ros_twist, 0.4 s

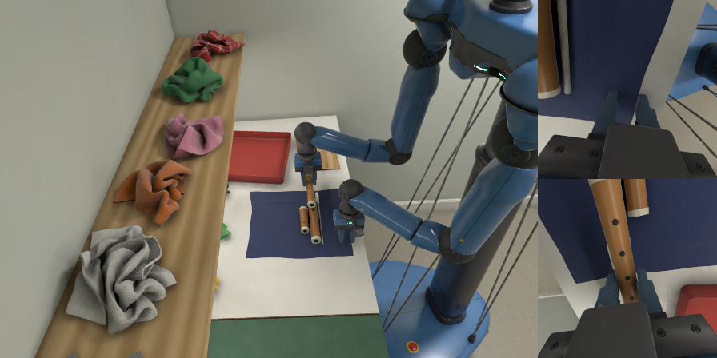R 393 -290 848, -4 0 -100, 99 -16 -4, 28. L 319 -53 783, 0 0 -100, -99 16 0, 28. Base. Camera 630 750 1855, -6 -73 -68, -98 16 -8

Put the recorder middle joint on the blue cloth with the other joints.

right_twist: {linear: {x: 0.047, y: 0.178, z: -0.028}, angular: {x: 0.01, y: 0.02, z: 0.00}}
right_gripper: {position: 0.023}
left_twist: {linear: {x: 0.000, y: 0.000, z: 0.000}, angular: {x: 0.00, y: 0.00, z: 0.00}}
left_gripper: {position: 0.028}
cmd_vel: {linear: {x: 0.000, y: 0.000}, angular: {z: 0.000}}
